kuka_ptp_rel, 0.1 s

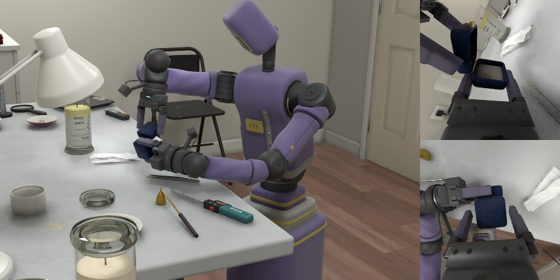R joints 112 38 -73 91 89 -106 -127, 449 -136 139, 17 0 -98, 0 -100 0, 68. L joints 61 0 -32 62 106 -61 41, 471 -131 79, 0 -100 0, -42 0 -91, 54. Torso joints 156. Camera 1569 1003 575, -74 -61 -28, -64 77 2

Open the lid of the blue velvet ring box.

R: PTP_REL {A1 1.58, A2 0.02, A3 -1.17, A4 -0.46, A5 1.15, A6 0.23, A7 -0.14}
L: PTP_REL {A1 -0.06, A2 0.05, A3 0.01, A4 0.31, A5 -0.12, A6 0.05, A7 0.24}
L: GRIP(46.0)
